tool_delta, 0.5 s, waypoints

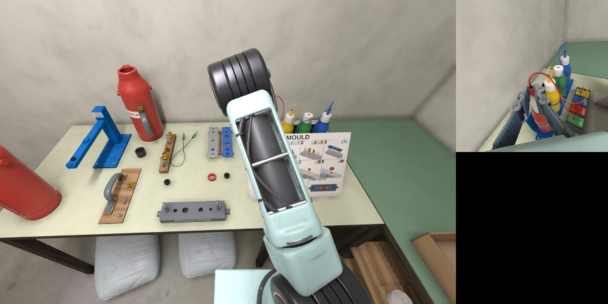R 199 483 766, 65 45 62, 69 1 -73, 13. Base. Head 0 47. Camera 783, 0 73 68, 100 0 0

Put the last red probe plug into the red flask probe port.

R495500520503503499487 B500500500
